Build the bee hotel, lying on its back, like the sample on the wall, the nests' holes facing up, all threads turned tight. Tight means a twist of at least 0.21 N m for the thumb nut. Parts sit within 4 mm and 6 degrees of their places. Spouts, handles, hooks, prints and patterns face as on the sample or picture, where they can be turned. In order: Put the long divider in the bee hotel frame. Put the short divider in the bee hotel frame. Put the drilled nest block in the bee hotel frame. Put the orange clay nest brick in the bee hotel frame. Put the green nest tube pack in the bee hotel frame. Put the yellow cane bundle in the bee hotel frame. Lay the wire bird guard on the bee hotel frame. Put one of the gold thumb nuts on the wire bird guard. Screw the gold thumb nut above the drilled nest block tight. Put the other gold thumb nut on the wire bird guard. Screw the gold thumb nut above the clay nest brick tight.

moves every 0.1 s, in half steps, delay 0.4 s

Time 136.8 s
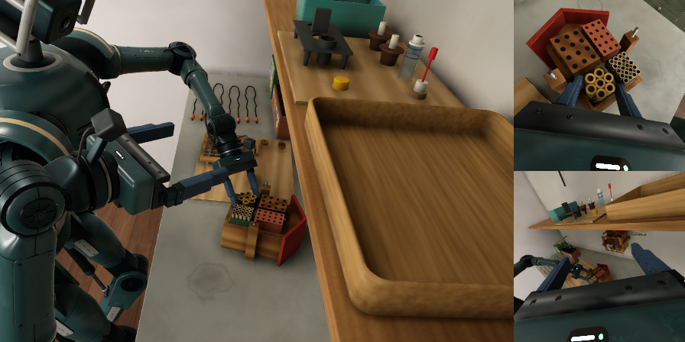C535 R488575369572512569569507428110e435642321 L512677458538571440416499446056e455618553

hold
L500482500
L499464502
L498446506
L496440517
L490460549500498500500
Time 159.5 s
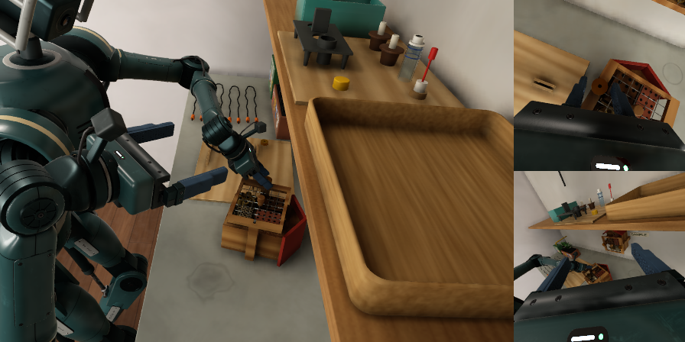C535 R487575369572512569569507427110e435642322 L526667470563577511518499402044e468621534

L497502500489480529500
L497502498488480528500
L497502498488480528500
L497502498485480529500
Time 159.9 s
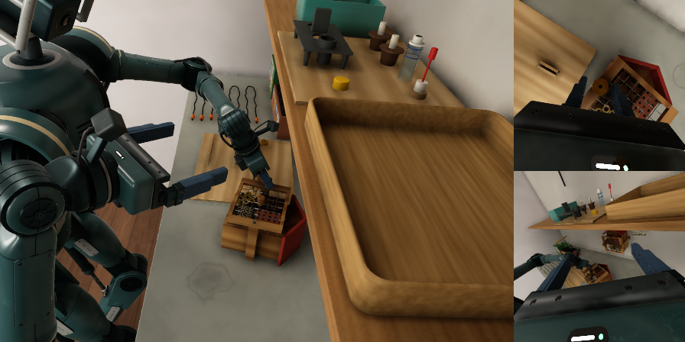C535 R488575369572512569569507427110e435642322 L526667470544589513530499405044e470620531

L497500498484480526500
L497500498484480526500
L498500499488484521500
L498500499490486515500
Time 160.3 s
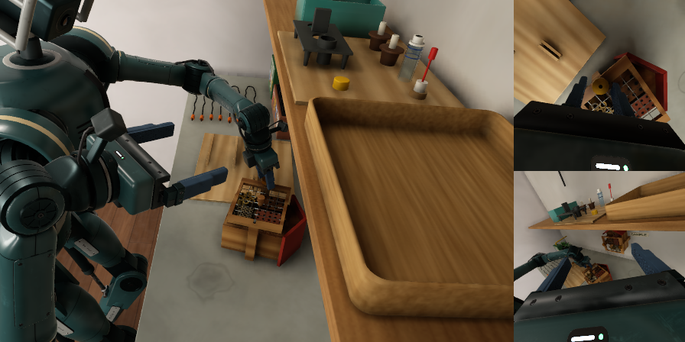C535 R488575369572512569569507427110e435642322 L525668470522597511544499410044e471620526

L498500499493458507500
L500500500498420503500
L503500500500398500500
L500500500500394500500
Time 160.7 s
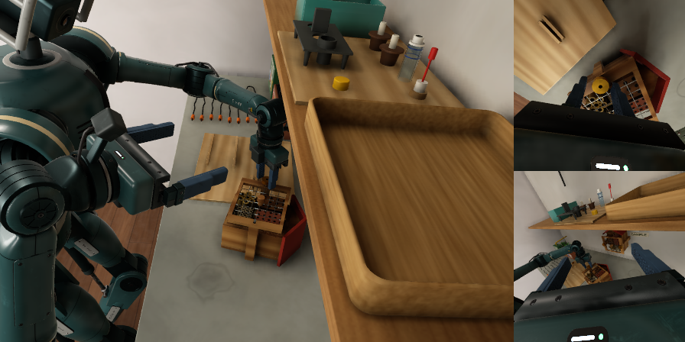C535 R488575369572512569569507427110e435642322 L525668469503600502557499418044e472621523

L500500500500394500500
L500500500500396500500
L500502500500428500500
L500500500500470500500
